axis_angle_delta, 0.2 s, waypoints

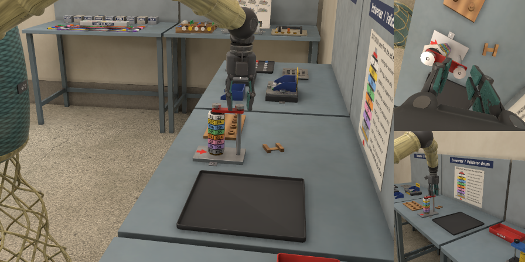R 828 48 179, 0 0 -100, 100 6 0, 44. Base. Camera 799 -1257 591, -7 93 -36, 100 7 -1

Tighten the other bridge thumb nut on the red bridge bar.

position: 0.0 0.1 0.0; rotation: -0.82 0.27 -0.50 0.1
base: 0.0 0.0 0.0
